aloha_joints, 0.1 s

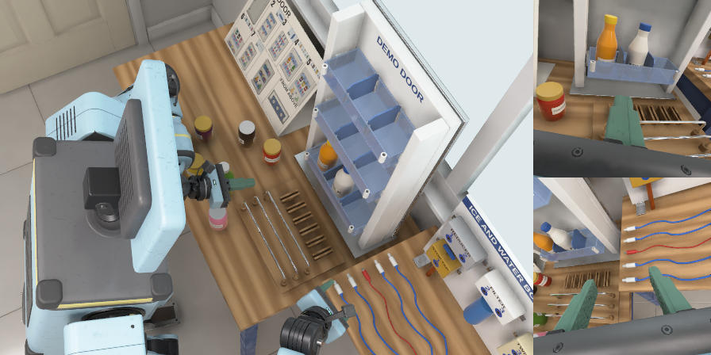R joints 98 60 -79 121 65 -49 44, 533 -176 307, 58 47 -66, 47 -86 -21, 65. L joints 58 53 -96 140 -41 -94 95, 391 208 177, 96 7 -26, 7 -100 -1, 0. Torso joints 461. Base. Camera 253 -499 1712, 11 42 -90, 98 -18 4
[1.006, 0.917, -1.672, 2.441, -0.721, -1.645, 1.663, 0.00, 1.715, 1.047, -1.379, 2.111, 1.130, -0.860, 0.774, 0.59, 0.461, 0.000, 0.000, 0.000]

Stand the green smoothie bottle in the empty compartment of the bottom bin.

[0.934, 0.863, -1.696, 2.437, -0.806, -1.720, 1.667, 0.36, 1.716, 1.048, -1.379, 2.112, 1.130, -0.860, 0.774, 0.59, 0.461, 0.000, 0.000, 0.000]
